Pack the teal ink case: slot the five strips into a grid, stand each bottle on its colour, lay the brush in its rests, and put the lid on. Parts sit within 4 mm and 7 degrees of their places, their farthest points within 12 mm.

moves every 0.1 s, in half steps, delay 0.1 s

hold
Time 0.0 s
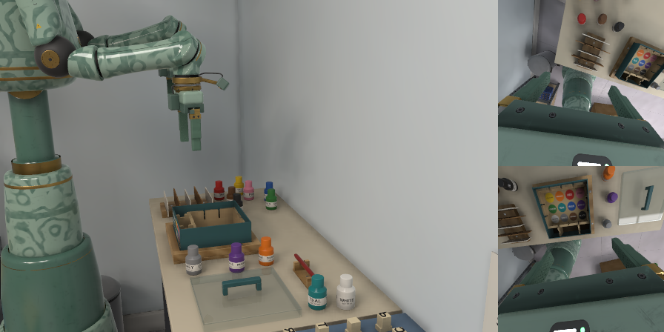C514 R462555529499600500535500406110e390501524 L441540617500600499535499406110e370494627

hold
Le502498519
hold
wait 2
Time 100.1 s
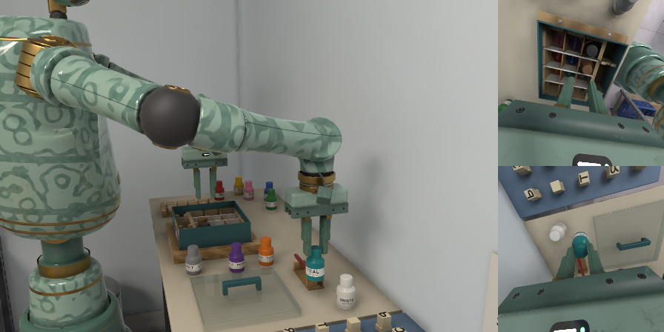C514 R527591466500600500403500475022e469520425 L472590546498600500403498475026e443538615

R436472601 L574496614
R430492606 L575500612e477500543
R430498606 L575500612500500497500e481504532
R430500606 L573500613
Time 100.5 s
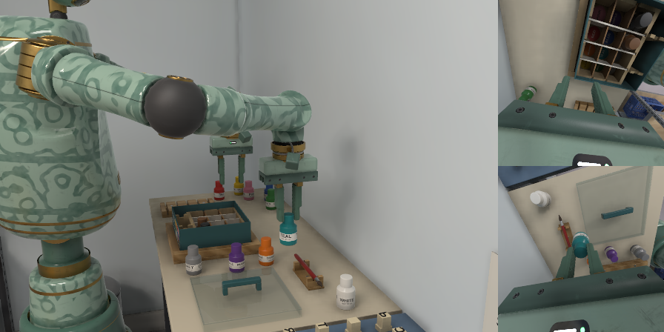C514 R512585490500600500403500475022e473521431 L491589574499600499403498475042e439537624

R433500606 L573500613
R431500608 L576500613
R431500605 L572504608500500497500
R431500605500500500500 L563520596
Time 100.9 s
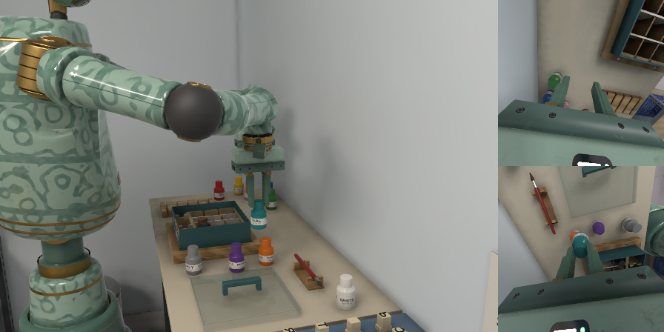C514 R499586511500600500403499475022e479524444 L505589596499600498403499475042e440534625

R431498605 L551538577
R433498604e514522595 L530544543
R433498604e508522600 L510540513
R437500598e502516599 L500524500
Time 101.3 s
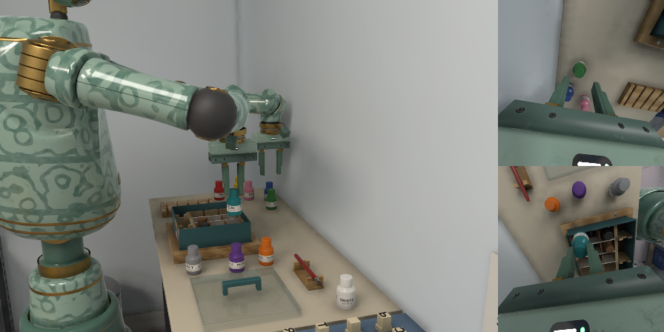C514 R484586534499600499403499475022e482528465 L514597609499600498403499475042e443535619

R444502585e497512588
R462512556e492516559
R482520526
R495516506
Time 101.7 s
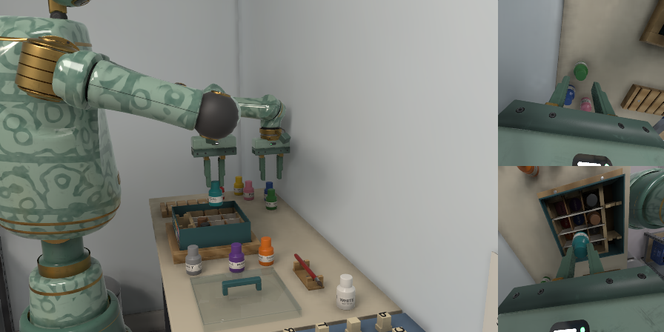C514 R474588550500600499403499475022e481531479 L514599609500600498403500475042e443535618

hold
L498500501
hold
hold
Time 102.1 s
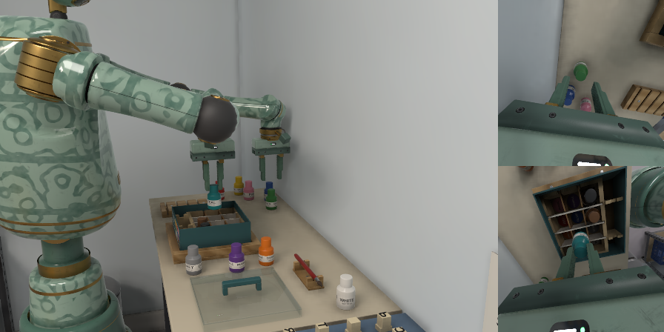C514 R474589551499600499403499475022e481532479 L514599609500600499403500475042e443535618

hold
R498510501 L500508500
R500522503 L498520501
R501534502501498502500 L498538501
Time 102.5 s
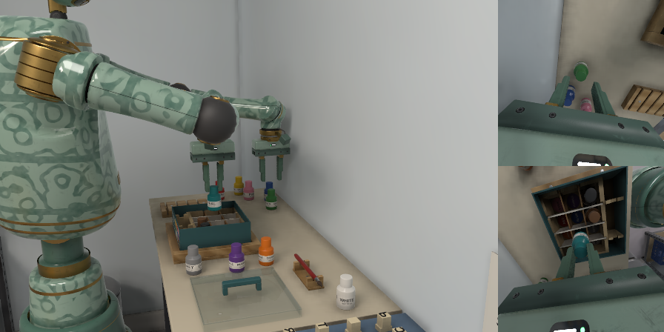C514 R474592551499600499403499475022e480533479 L514602610500600499403500475042e443536618

R501540502 L498546501501500502500
R500544500500500500500 L499540498
R499542498e495510504 L500526500
R497542500e495510504 L498514501
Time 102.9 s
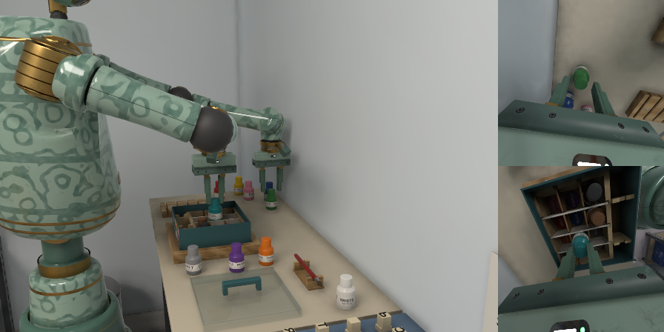C514 R474601551499600499403499474022e479537479 L514610610499600499403499475042e444538612

R498538501
R500530500
R499518498
hold
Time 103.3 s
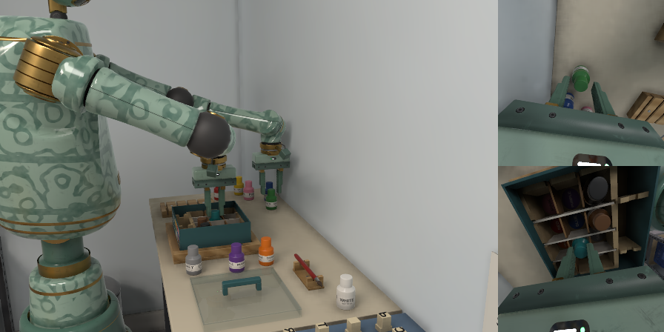C514 R474608551499600500403499475022e477540480 L514611610500600499403499475042e444538612

R500502500
hold
hold
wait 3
L503500500
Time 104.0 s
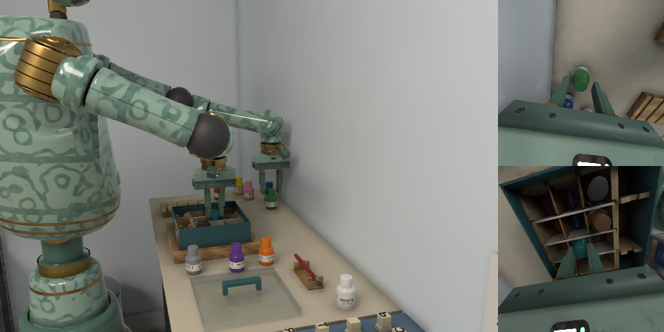C514 R474608551499600500403499474022e477540480 L514610610500600499403499475042e444538612

hold
L500498500
hold
R500500500
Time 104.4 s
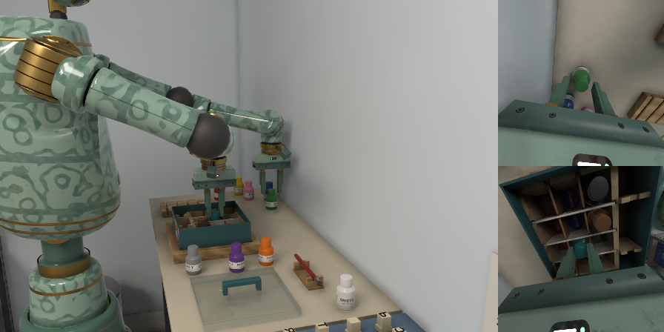C514 R474608551499600500403499475022e477540480 L514610610500600499403500475042e444537611

hold
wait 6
R500498500500500500510 L500500500500500500477
R500500500500500500504
hold
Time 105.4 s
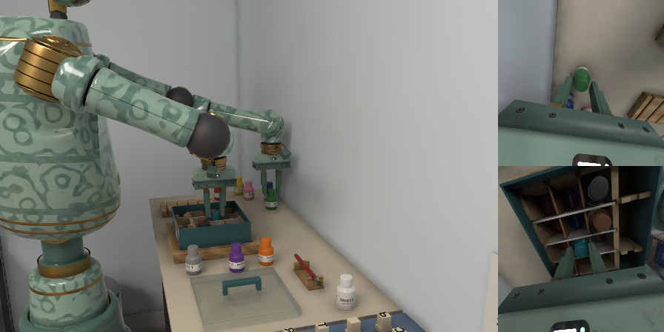C514 R474608551499600500403499475026e477540480 L515611610500600499403499475023e444537611

R497498500 L499498498
R497498500
L498498501500500500495
hold
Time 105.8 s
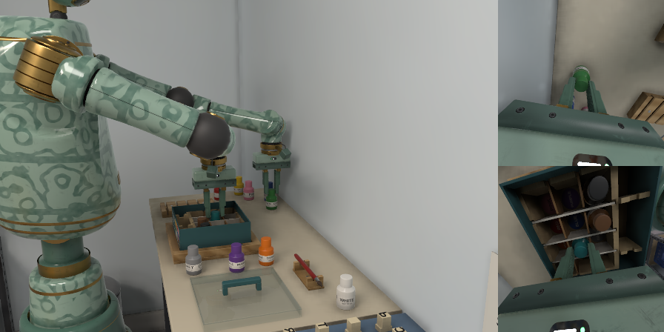C514 R474608551499600500403499474026e477540480 L514611610500600499403499475023e444537611

hold
R500496500 L499498498
R500486500 L499486498
R499470498 L499470498
